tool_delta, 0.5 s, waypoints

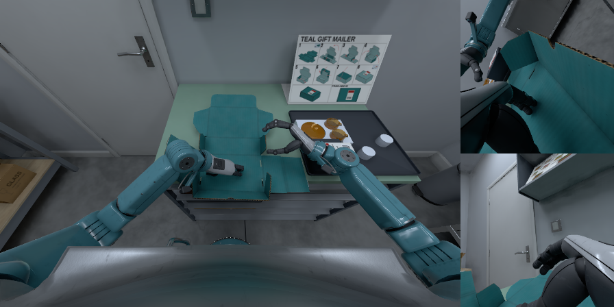R 130 406 327, -91 40 8, -18 -57 80, 60, tips 15 10 124, 21 84 126, 4 84 125. L -21 527 265, 1 95 30, -100 1 -1, 96, tips 15 12 122, 21 -106 124, 4 -100 125. Base. Head 0 56. Camera 541, 0 83 56, 100 0 0

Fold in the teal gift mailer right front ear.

R490515506500514539502t500500500i500501500m500501500 L505504515500502500488t505492502i500512503m502498501 B500499500 E501499
